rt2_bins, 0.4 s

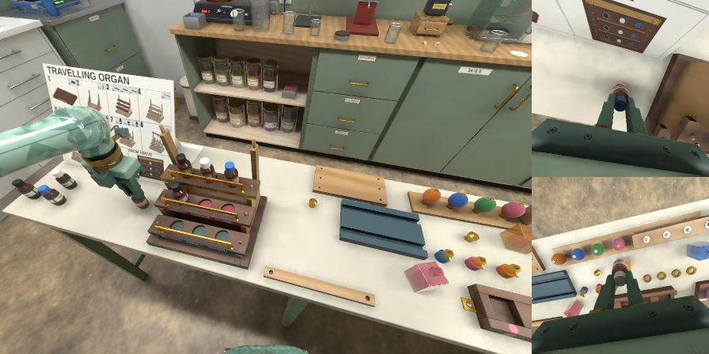R 426 -632 193, 0 1 -100, -23 -97 0, 19. L 503 351 64, 0 0 -100, -23 -97 0, 19. Base. Head 0 50. Camera 173 0 519, 64 0 -77, 0 -100 0

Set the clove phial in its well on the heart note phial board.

0 128 128 128 128 128 128 255 120 119 152 128 128 128 255 128 128 128 128 128
